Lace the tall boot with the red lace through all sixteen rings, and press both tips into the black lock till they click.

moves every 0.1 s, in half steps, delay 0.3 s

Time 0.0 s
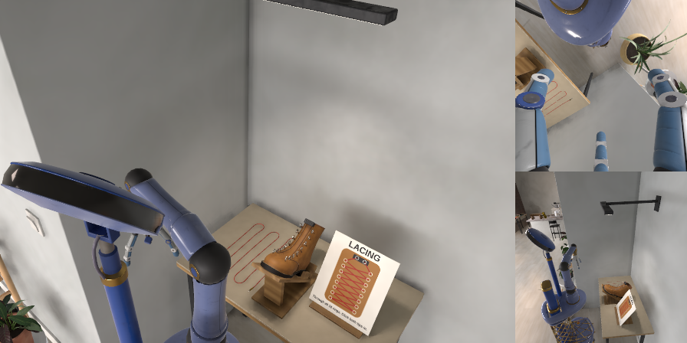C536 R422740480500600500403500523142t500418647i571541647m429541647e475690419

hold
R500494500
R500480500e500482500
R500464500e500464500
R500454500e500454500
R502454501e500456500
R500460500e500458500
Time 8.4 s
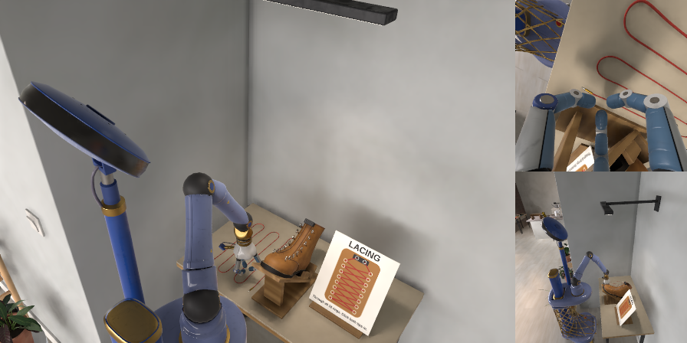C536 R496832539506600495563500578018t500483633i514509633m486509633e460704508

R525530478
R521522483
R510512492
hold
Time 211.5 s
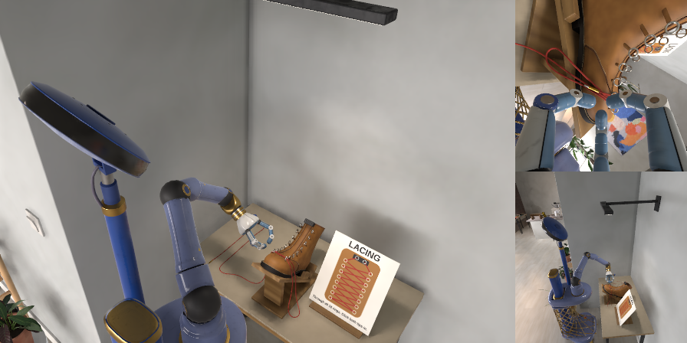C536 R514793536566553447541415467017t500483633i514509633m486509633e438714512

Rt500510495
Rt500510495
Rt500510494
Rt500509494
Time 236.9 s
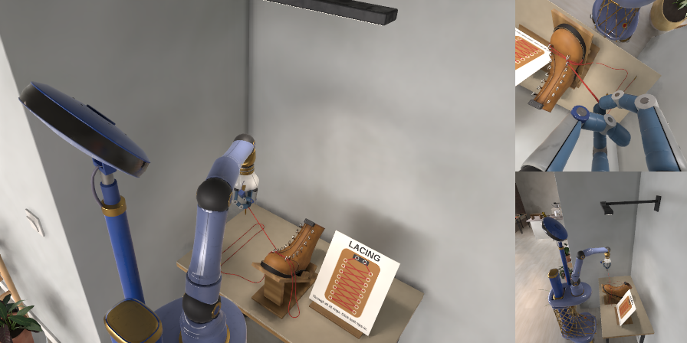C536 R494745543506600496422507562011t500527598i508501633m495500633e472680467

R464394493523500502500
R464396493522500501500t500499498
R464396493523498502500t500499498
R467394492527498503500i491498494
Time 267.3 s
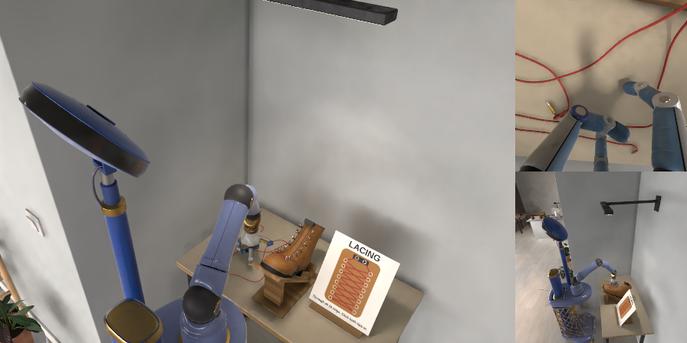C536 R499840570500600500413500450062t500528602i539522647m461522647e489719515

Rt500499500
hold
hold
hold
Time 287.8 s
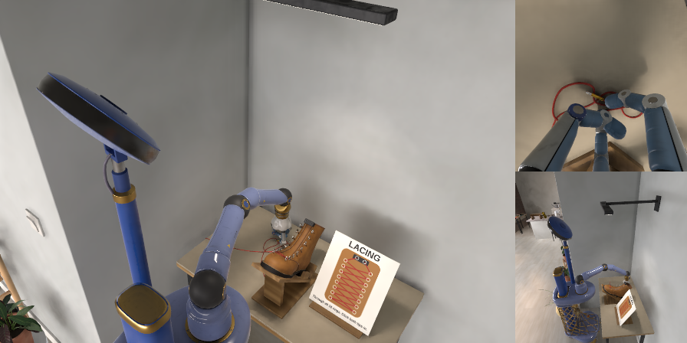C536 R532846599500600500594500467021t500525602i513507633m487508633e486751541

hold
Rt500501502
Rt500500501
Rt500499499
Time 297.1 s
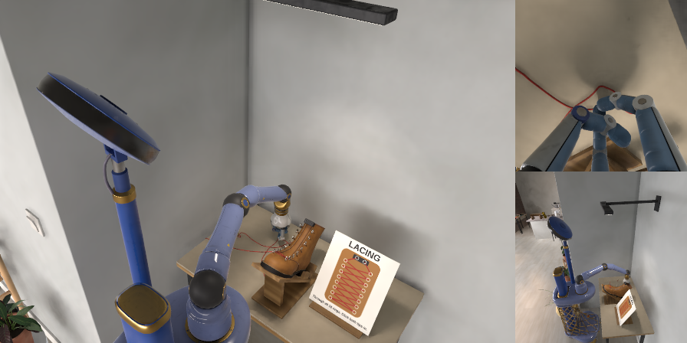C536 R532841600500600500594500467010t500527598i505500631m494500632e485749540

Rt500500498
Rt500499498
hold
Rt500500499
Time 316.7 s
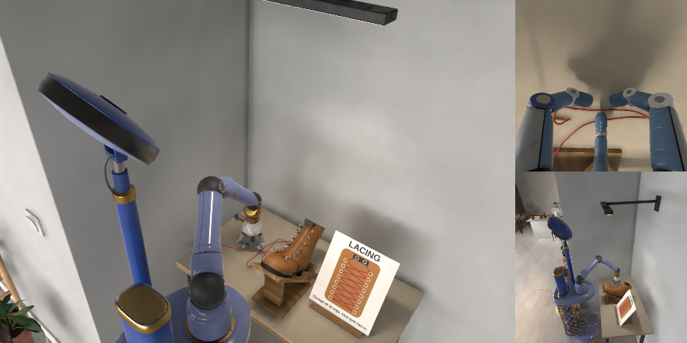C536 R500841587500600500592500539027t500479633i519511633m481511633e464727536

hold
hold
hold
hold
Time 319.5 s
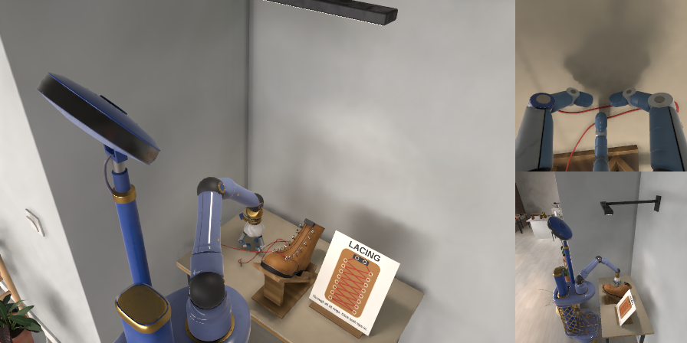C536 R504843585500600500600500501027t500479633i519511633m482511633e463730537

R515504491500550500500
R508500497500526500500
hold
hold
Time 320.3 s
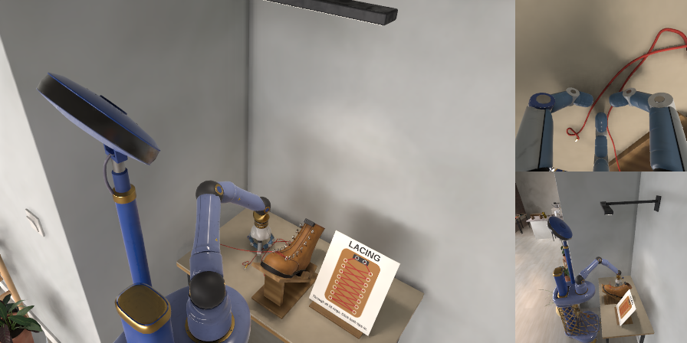C536 R509845583500600500581500441027t500479633i519511633m482511633e462734538

R499516506
R499512506500502500500
R499508502
hold
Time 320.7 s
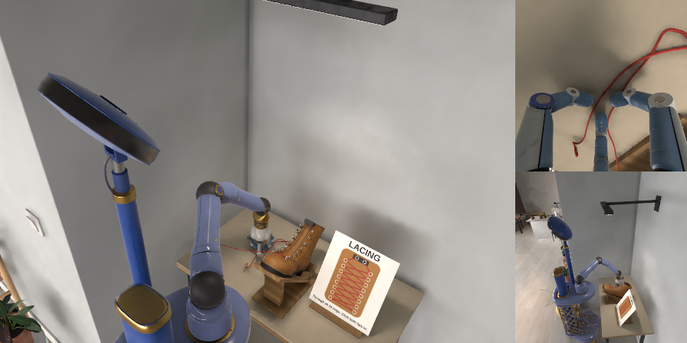C536 R509847584500600499580500440027t500479633i519511633m482511633e463736539

hold
hold
hold
R500500500
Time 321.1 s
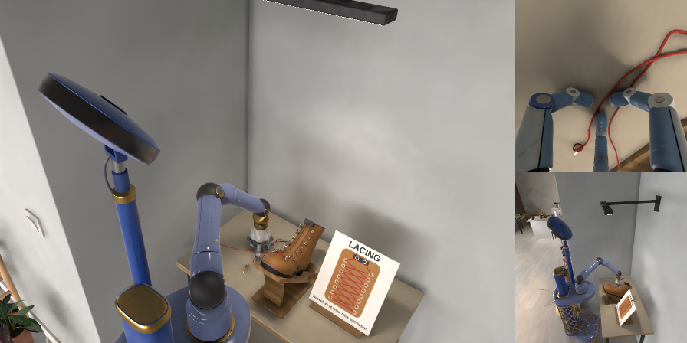C536 R509848584500600499580500440027t500479633i519511633m482511633e463737539

R500502500
R500504500
hold
R500502500
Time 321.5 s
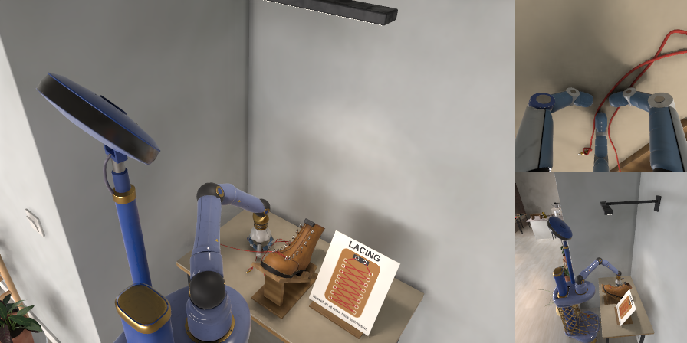C536 R509848584500600500580500440027t500479633i519511633m482511633e463737539

R500504500
R500500500
hold
hold
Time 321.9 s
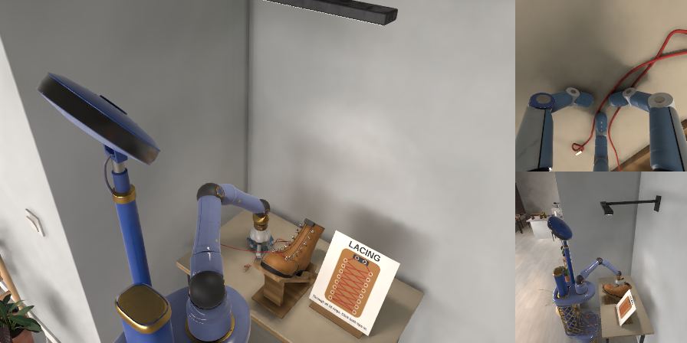C536 R509849584500600500580500440026t500479632i519511633m482511633e463737540

hold
hold
hold
hold
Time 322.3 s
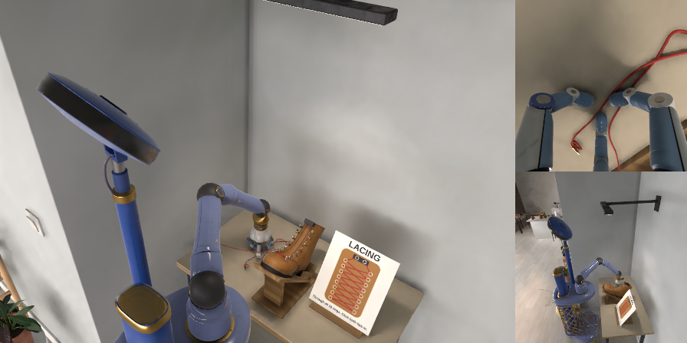C536 R509849584500600500580500440026t500479632i519511633m482511633e463737539

Rt500503500i497498500m503498500
Rt500505500i496498500m504497500
Ri496498500m504497500
Rt500504500i496498500m505497500
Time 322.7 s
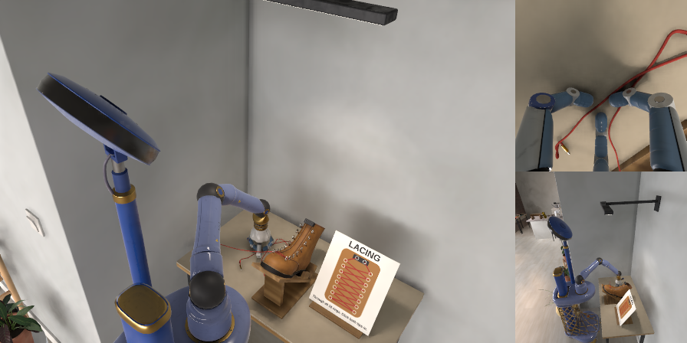C536 R509849584500600500580500440026t500479633i518510633m482511633e463737539

R501502498t500504500i496498500m505498500
Ri496497500m505498500
Rt500504500i496498500m505498500
Rt500504500i496498500m504497500
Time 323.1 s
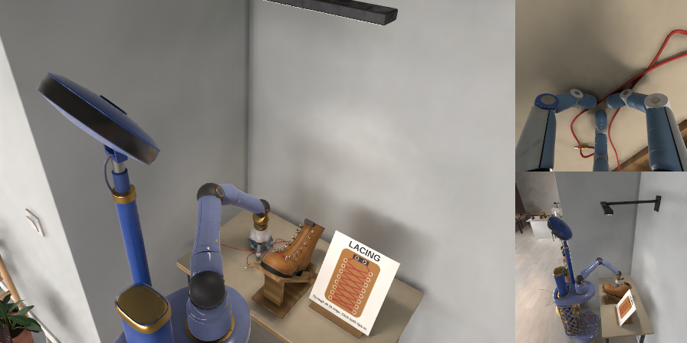C536 R509849584500600500580500440015t500484632i514508633m487507633e463737540

Rt500504500i496498500m504497500
Rt500504500i496498500m504497500
Rt500504500i496498500m504498500
Rt500504500i496498500m504498500
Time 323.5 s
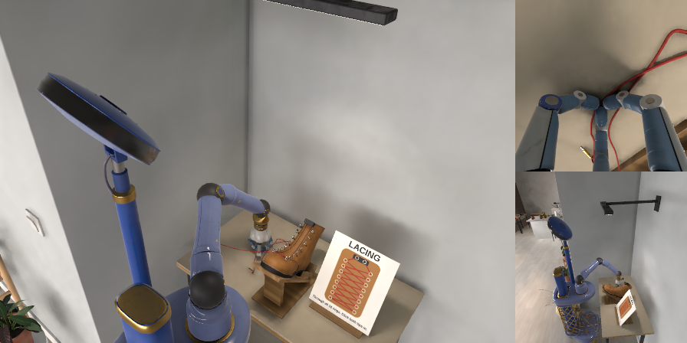C536 R509849584500600500580500440005t500489632i509506632m492505632e463737539

Rt500505500i496497500m505497500
Rt500506499i495497499
Rt500501499i494497499m506497499
R502504501i493496498m502499498
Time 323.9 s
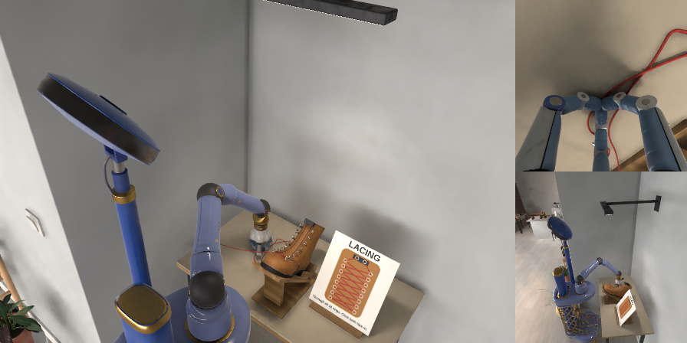C536 R509849584500600500580500440000t500492633i507504634m494504634e463737539

R500504500t500504497i496497496m505497496
R499502502t500507496i493496494m508496494
hold
R500502500t500507496
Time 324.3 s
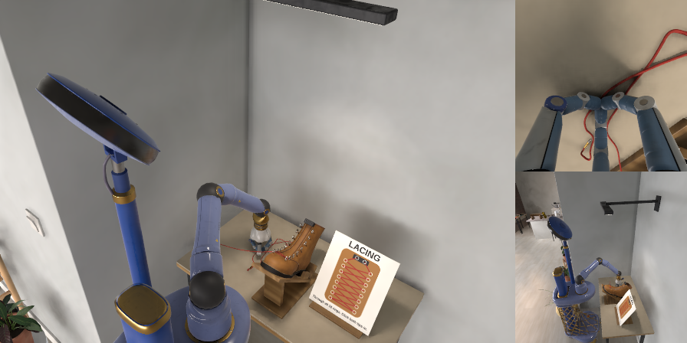C536 R509848584500600500580500440000t500492634i506503635m493503635e463737539

hold
hold
hold
R500490500
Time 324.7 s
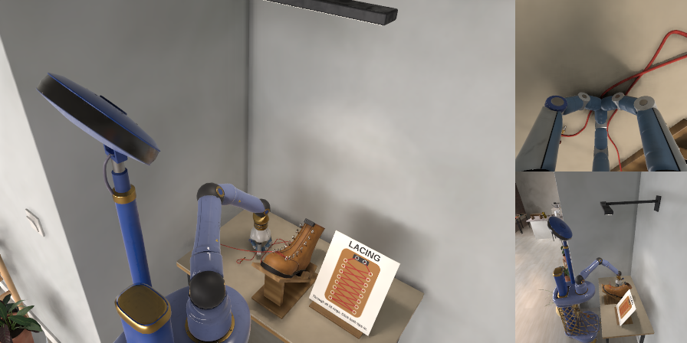C536 R509848584500600500580500440000t500493634i506504634m494503635e463737539

R500480500
R499472502
R497468507
R492460518
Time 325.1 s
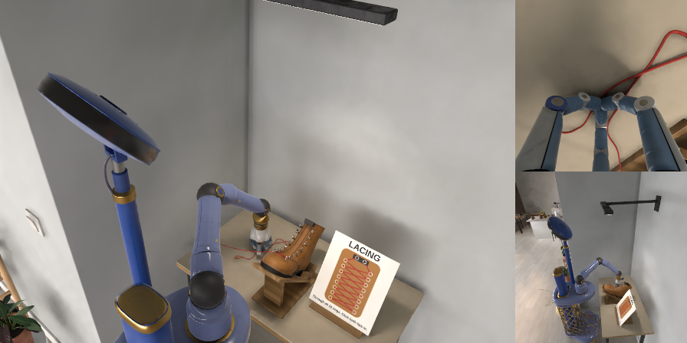C536 R509846584500600500580500440000t500493634i506504634m494504635e463735539

R488452527
R486448531
R486450531
R487448529
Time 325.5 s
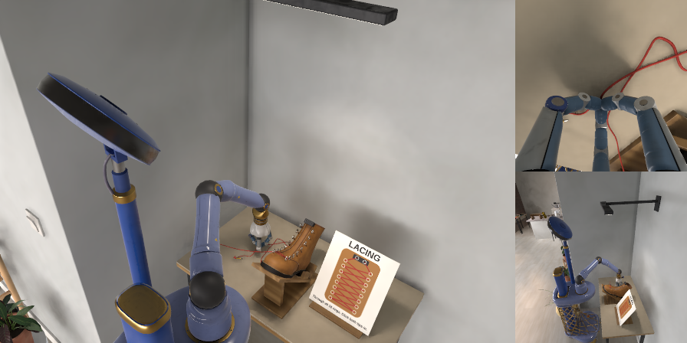C536 R508840587500600500580500440000t500493634i506504634m494504635e461732538

R490444528
R489442524502500501500
R493442521
R494440519
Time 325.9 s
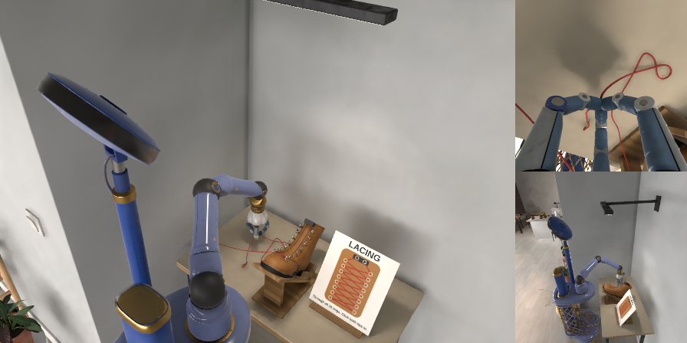C536 R505827594500600500580500440000t500493634i506504634m494504635e460729536

R496442518
R495442515e499492497
R497440516
R495440515
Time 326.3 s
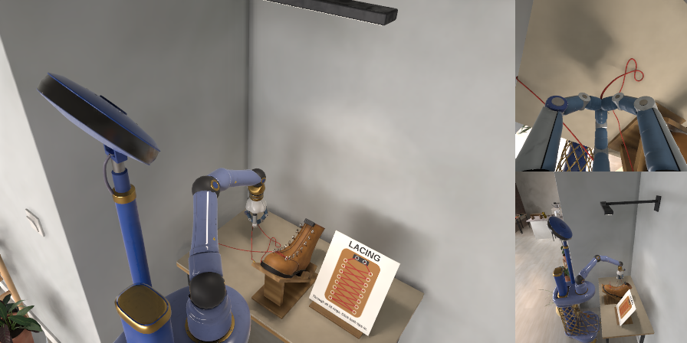C536 R504814598500600500580500440000t500493634i506504634m494504635e460725534

R498440514
R499448513
R498458510
R499476506
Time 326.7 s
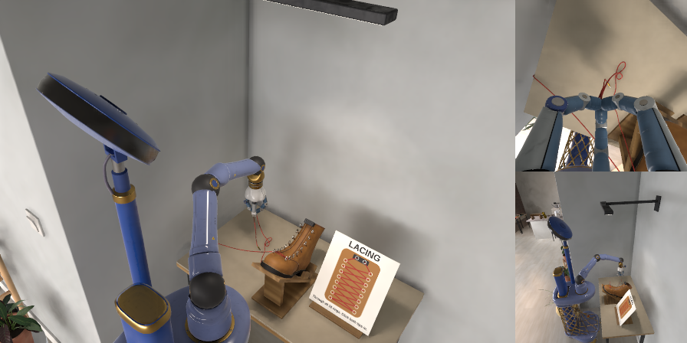C536 R503803601500600500580500440000t500493634i506504634m494504635e461723533

R499492502
hold
hold
hold
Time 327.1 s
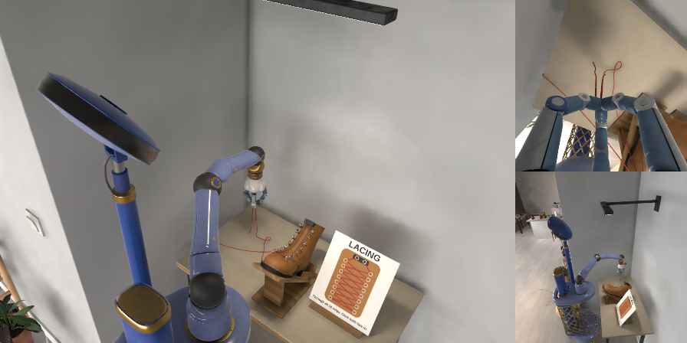C536 R503795602500600500580500440000t500493634i506504634m494504635e462722533

hold
hold
hold
hold
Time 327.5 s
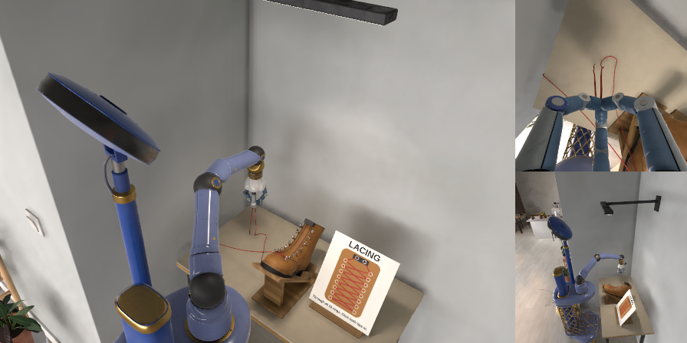C536 R502795603500600500580500440000t500493634i506504634m494504635e462722533

hold
hold
hold
hold
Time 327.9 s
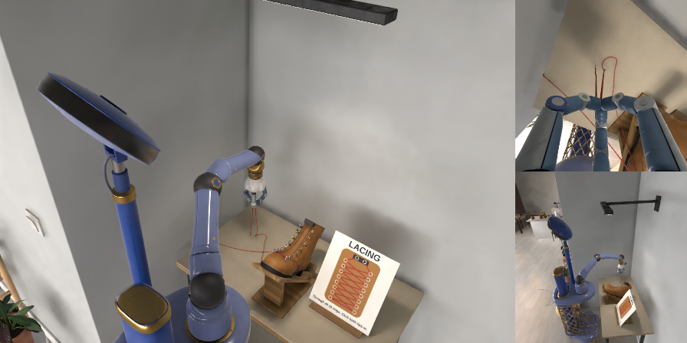C536 R502796603500600500580500440000t500493634i506504634m494504635e462722533

hold
hold
hold
hold
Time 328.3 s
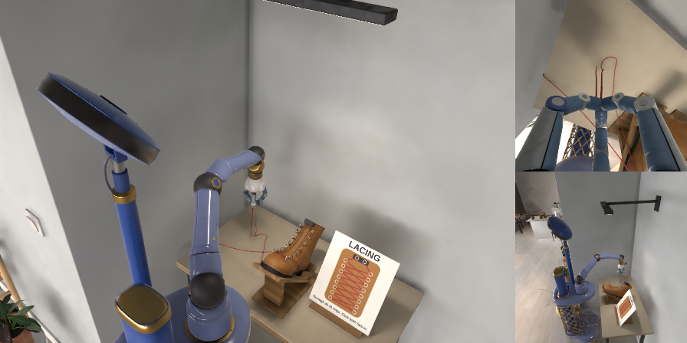C536 R502795603500600500580500440000t500493634i506504634m494504635e462722533

hold
hold
hold
hold
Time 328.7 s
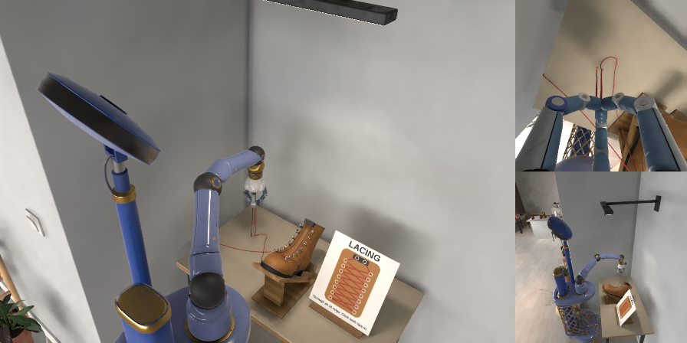C536 R502795603500600500580500440000t500493634i506504634m494504635e462722533

hold
hold
hold
hold
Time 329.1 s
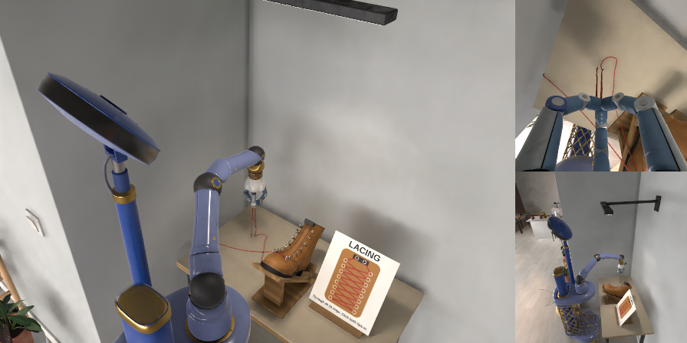C536 R502795603500600500580500440000t500493634i506504634m494504635e462722533

hold
hold
hold
hold
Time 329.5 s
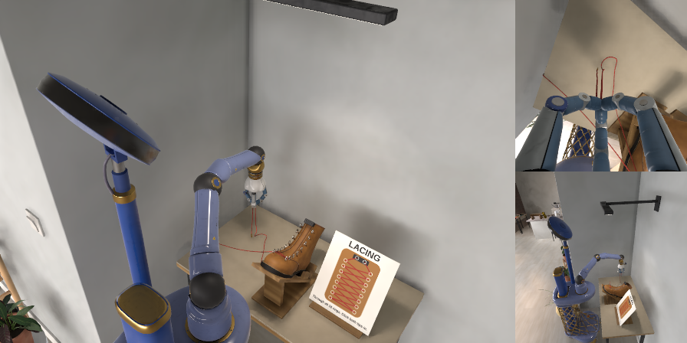C536 R502795603500600500580500440000t500493634i506504634m494504635e462722533

hold
hold
hold
hold
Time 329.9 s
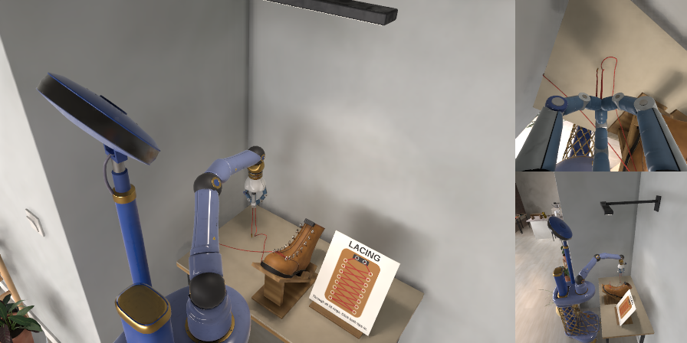C536 R502796603500600500580500440000t500493634i506504634m494504635e462722533

hold
hold
R480496495
R460494491
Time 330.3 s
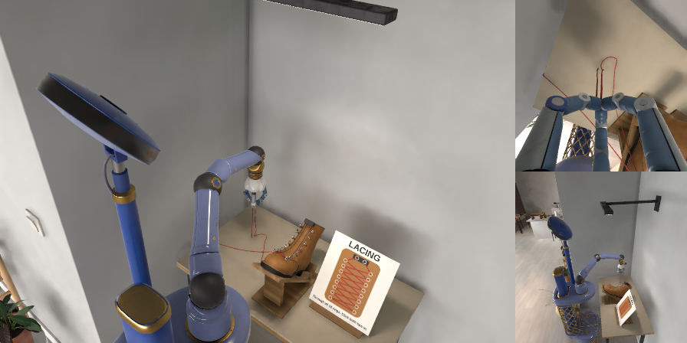C536 R502796603500600500580500440000t500493634i506504634m494504635e462722533

R446494484
R442494483
R441494485
R447498485
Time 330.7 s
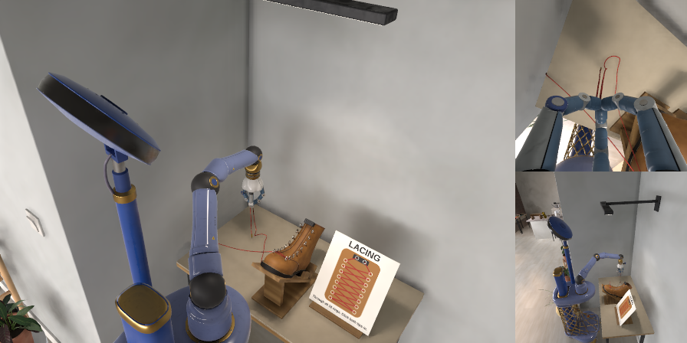C536 R497795601500600500580500440000t500493634i506504634m494504635e456719531

R482512492501500498500
R520524500503500497500
R544522504503500497500
R550514505503500497500
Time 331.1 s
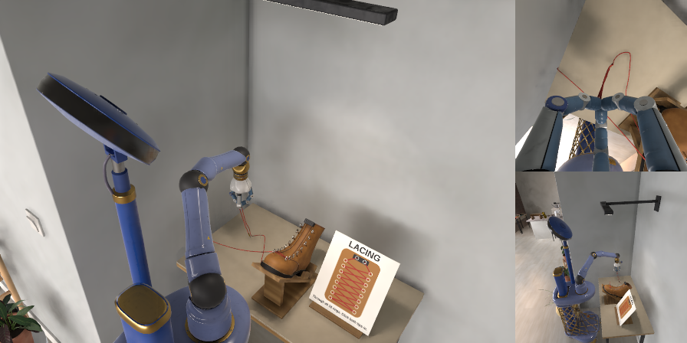C536 R485795598500600501580500440000t500493634i506504634m494504635e450715527

R550510505505500498500
R550510507506500496500e517512512
R550512507504500495500
R550516507504500495500
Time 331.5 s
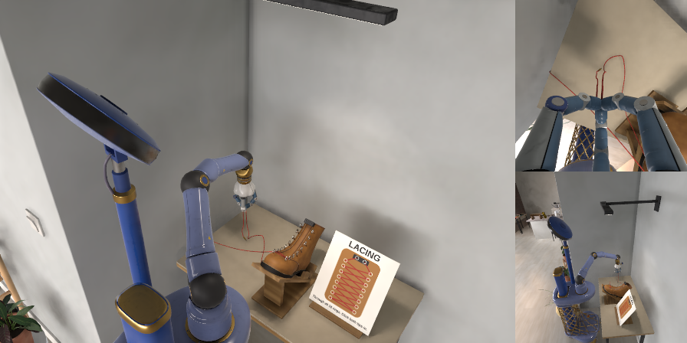C536 R496799599502600504580500440000t500493634i505504634m494504635e454717529

R550520505504500495500
R549522504505500498500
R546524505505500498500
R546526505503500497500
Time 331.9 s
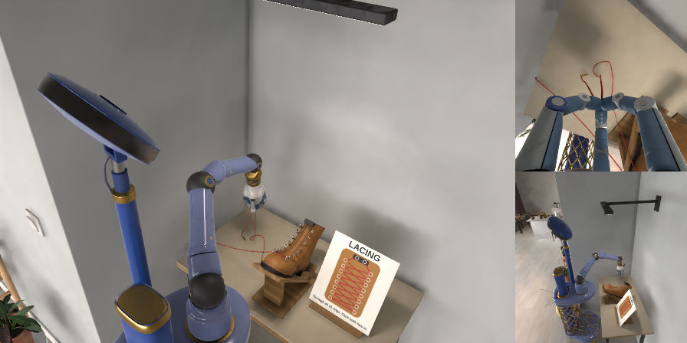C536 R505802601505600506580500440000t500493634i505504634m494504635e458720532

R543528506504500495500
R541530505
R540532505503500497500
R540534505505500498500
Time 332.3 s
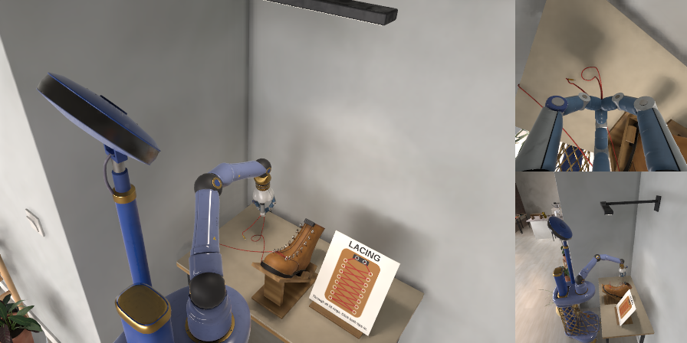C536 R515807602507599509580500440000t500493634i505504634m494504635e464724534

R538536504503500497500
R536536503503500497500
R533540504503500497500
R531542503503500497500
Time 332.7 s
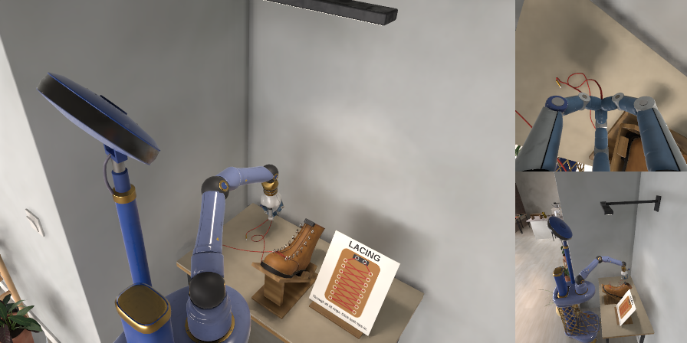C536 R525815603509599512580500439000t500493634i505504634m494504635e470729537

R530544502503500497500
R529542504
R525544503503500499500
R523548502503500499500
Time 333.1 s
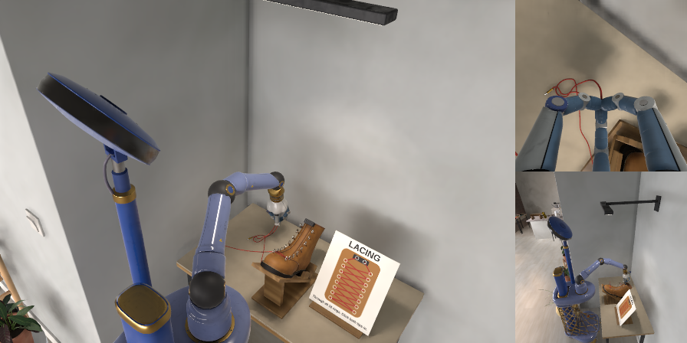C536 R532825604511599513580500439000t500493634i505504634m494504635e475735539

R521548503
R521546503503500499500e515538507
R517542501
R513532501
